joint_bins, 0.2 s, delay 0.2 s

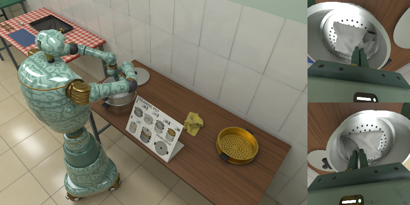R joints 75 16 -94 72 108 -82 -15, 491 -39 200, -4 19 -98, -100 -7 3, 8. L joints 73 21 -91 77 104 -82 -6, 491 60 199, -2 -20 -98, 100 9 -3, 2. Torso joints 455. Base. Camera -361 -1164 1462, 50 48 -72, 69 -73 -1

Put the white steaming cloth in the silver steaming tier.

127 129 127 131 126 129 130 13 127 129 127 130 126 129 129 0 128 128 128 128
